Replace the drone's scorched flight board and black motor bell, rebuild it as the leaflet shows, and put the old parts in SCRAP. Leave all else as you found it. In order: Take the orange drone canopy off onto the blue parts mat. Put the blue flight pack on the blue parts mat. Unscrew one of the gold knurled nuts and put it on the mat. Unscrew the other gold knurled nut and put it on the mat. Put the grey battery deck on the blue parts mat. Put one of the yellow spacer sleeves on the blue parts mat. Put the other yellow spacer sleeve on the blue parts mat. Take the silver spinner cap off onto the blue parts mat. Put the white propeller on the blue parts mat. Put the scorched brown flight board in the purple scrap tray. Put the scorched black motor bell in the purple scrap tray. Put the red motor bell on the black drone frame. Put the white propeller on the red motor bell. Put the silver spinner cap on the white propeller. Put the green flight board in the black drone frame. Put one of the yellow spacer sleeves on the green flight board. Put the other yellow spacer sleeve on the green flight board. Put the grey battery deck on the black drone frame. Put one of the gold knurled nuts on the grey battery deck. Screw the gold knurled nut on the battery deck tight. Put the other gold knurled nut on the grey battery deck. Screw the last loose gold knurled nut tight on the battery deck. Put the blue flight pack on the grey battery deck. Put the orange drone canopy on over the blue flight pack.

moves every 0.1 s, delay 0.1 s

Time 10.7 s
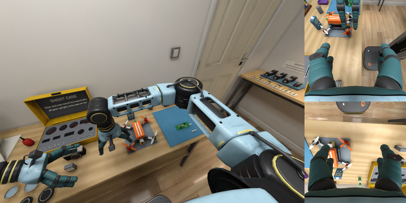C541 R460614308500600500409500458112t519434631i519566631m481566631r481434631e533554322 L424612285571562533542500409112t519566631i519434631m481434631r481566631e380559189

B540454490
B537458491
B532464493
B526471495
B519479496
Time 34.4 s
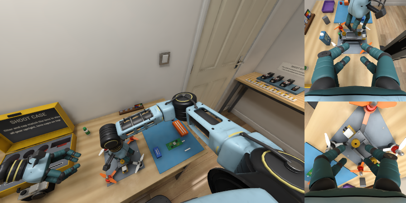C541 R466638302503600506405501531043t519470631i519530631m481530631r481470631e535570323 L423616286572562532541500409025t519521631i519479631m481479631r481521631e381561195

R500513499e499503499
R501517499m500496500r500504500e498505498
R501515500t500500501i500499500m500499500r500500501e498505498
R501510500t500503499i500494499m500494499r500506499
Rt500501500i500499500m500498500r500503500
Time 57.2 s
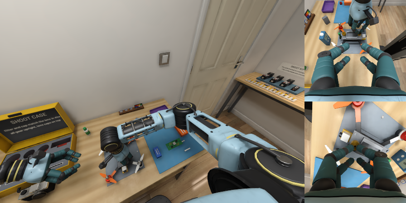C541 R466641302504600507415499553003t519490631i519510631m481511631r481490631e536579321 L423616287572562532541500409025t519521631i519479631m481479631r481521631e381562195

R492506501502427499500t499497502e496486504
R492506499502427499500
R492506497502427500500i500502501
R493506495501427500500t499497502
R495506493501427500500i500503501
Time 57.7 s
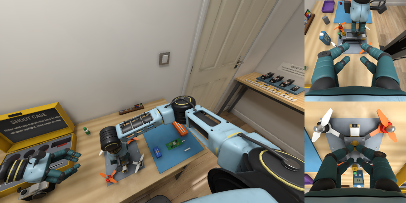C541 R461641302496600507414500449003t519490631i519509631m481511631r481490631e535573323 L423616287572562532541500409025t519521631i519479631m481479631r481521631e381562195

R496506492501427501500
R498506491501427501500i500503501e498490502
R500506490501427501500t499496501e496491501
R502506491501438501500i500503501e498493501
R502506495500461501500
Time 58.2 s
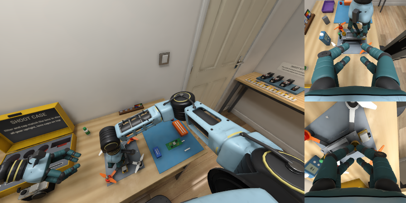C541 R459641298493600500506500400003t519491631i519510631m481511631r481490631e533568323 L423616287572562532541500409025t519521631i519479631m481479631r481521631e381562195

R501506498t499495502i500504501
hold
hold
R501500500500500500500i500504502
hold
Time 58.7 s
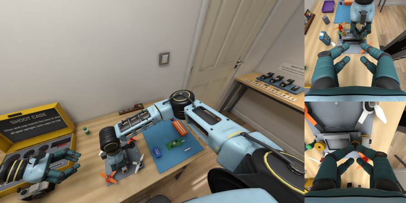C541 R460641297493600497538500408003t519491631i519510631m481511631r481490631e533567323 L423616287572562532541500409025t519521631i519479631m481479631r481521631e381562195

Rt499494502
Ri500499499
Rt501501499i500498499
Rt501504499i500497499
R501498500
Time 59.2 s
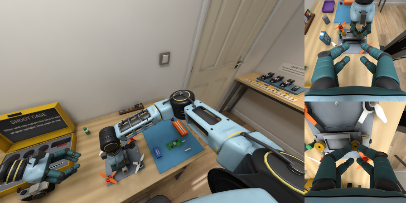C541 R460641296494600497538500408011t518485632i519512632m481511631r481490631e533567323 L423616286572561532541500409025t519521631i519479631m481479631r481521631e381561195

R501496500
R501495500
hold
hold
hold
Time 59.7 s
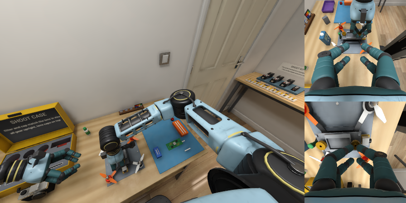C541 R460640297493600497538500408005t519489632i519511631m481511631r481490631e534566323 L423616286572561532541500409025t519521631i519479631m481479631r481521631e381561195

R500500502500519501500
R500502504499535502500
R500506503499532502500
R501509501500514501500
R502507497500481500500
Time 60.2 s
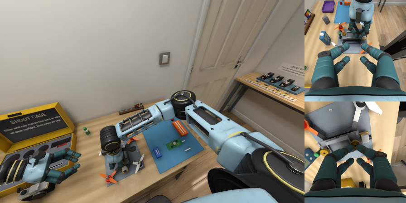C541 R460641298492600499510500401005t519489632i519510631m481511631r481490631e535568323 L423616286572561532541500409025t519521631i519479631m481479631r481521631e381561195

R503505493500454500500
R506505491500436500500
R508505491500429501500t500501500e498493501
R510505492500427501500
R511505494500427500500
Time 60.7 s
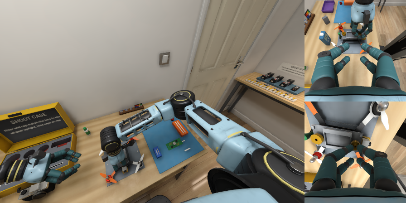C541 R461641296494600495565500424006t519489631i519511631m481511631r481490631e534567324 L423616287572561532541500409025t519521631i519479631m481479631r481521631e381562195

R512505496500427500500
R512504498499431500500
R509500499499451500500
R506496499t500501499
R503495499i500499500
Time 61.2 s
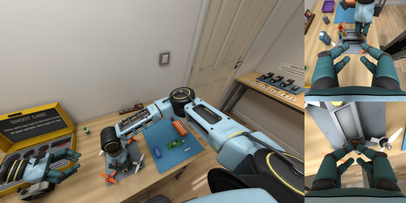C541 R465641294501600492599500515006t519489631i519511631m481511631r481490631e533564324 L423616287572561532541500409025t519521631i519479631m481479631r481521631e381562195

hold
R502498499500499500500
Rt500500501
hold
R500500500500504500500
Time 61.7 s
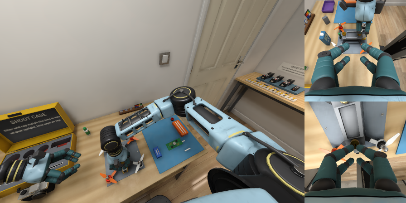C541 R465640294502600492597500522004t519490630i519510631m481511631r481490631e533564324 L423616286572562532541500409025t519521631i519479631m481479631r481521631e381561195

R497499499500523500500e499498500
R494499499500545500500
R492499501500560500500
R492500502499566500500
R493500504499567500500
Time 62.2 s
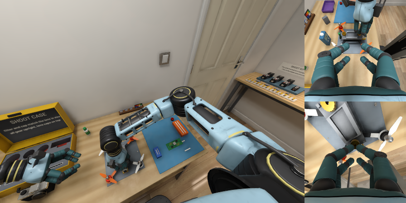C541 R463640294498600492598500480004t519490631i519510631m481511631r481490631e533564324 L423616286572561532541500409025t519521631i519479631m481479631r481521631e381561195

R494500506500568500500e502504500
R495500507500568500500e501502500
R497499508500568500500
R499499509500567500500
R501499510500567500500
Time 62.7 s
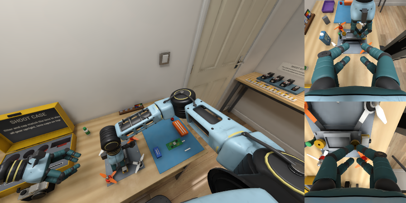C541 R460640297492600497533500406004t519490631i519510631m481511631r481490631e534566323 L423616286572561532541500409025t519521631i519479631m481479631r481521631e381561195

R503500510500568500500
R505500509500568500500
R507500508500568500500e500507498
R508500506500568500500e501507498
R509500505500568500500e501508498
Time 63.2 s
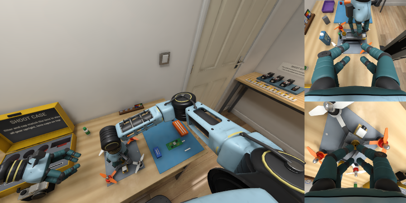C541 R461640301494600505436500423004t519490631i519510631m481511631r481490631e535570323 L423616286572562532541500409025t519521631i519479631m481479631r481521631e381561195

R510500503500568500500e502510498
R511500501500567500500
R511499499500567500500
R511500497500567500500
R510500496501568500500
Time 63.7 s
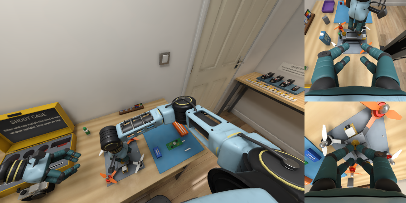C541 R465640302501600508401500515004t519490631i519510631m481511631r481490631e536574322 L423616286572562532541500409025t519521631i519479631m481479631r481521631e381561195

R509500494500568500500e501513495
R508499492500568500500e502513495
R506499490500568500500e503513495
R504499490500568500500
R502500489500567500500
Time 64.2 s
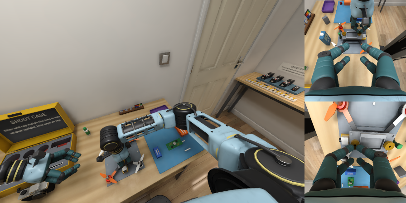C541 R468640300508600503462500593004t519490631i519510631m481511631r481490631e537581320 L423616286572562532541500409025t519521631i519479631m481479631r481521631e381561195

R501500490500567500500
R498500490500567500500e502517491
R497501491499564500500e502515492
R498505494500545500500
R500508498500519500500
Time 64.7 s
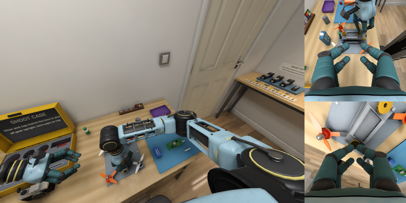C541 R468640295507600495559500581004t519490631i519510631m481511631r481490631e538588316 L423616286572562532541500409025t519521631i519479631m481479631r481521631e381561195

R503508501500484500500
R505507505500457500500t500499500i500501500
R505506508500439499500
R504506510500433499500e496483508
R502506510500431499500i500500501e496482508
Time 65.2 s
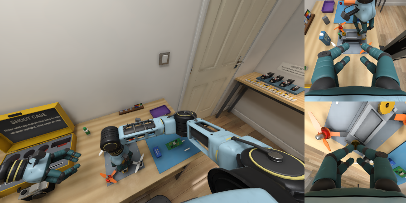C541 R468641297507600497541500591004t519490630i519511630m481511631r481490631e538587317 L423616287572562532541501409025t519521631i519479631m481479631r481521631e380562195

R501506511500431499500t500498501e496482508
R499506510500431499500
R497506509501431499500
R495506507501431499500
R493506506501431498500t500498502i500501502
